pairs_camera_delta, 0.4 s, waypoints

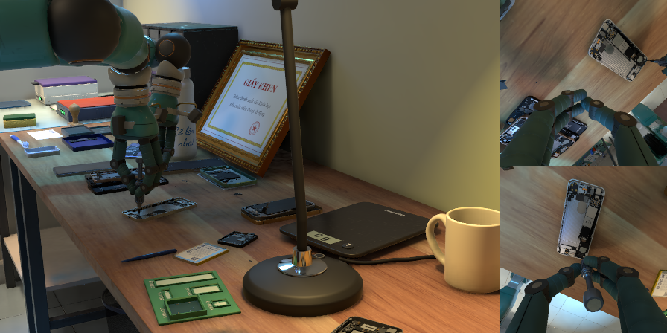R -196 36 1209, 3 97 25, 86 10 -50, 3, tips 0 -10 144, 12 9 146, -12 12 145. L -194 3 1367, -18 98 1, -34 -5 -94, 0, tips 0 4 144, 12 -4 146, -12 -5 146. Base. Camera 391, -2 -97 -25

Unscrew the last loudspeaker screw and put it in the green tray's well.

R: position x=-3 y=+2 z=+1 rotation rx=-1.5 ry=-48.8 rz=-12.2 grip=-3 thumb thumb_x=+0 thumb_y=+20 thumb_z=-11 index index_x=+0 index_y=-12 index_z=-6 middle middle_x=+0 middle_y=-20 middle_z=-10 | L: position x=+0 y=+0 z=+0 thumb thumb_x=+0 thumb_y=-1 thumb_z=+0 index index_x=+0 index_y=+1 index_z=-1 middle middle_x=+0 middle_y=+1 middle_z=+0 | base forward=+0 left=+0 turn_left=+0.0
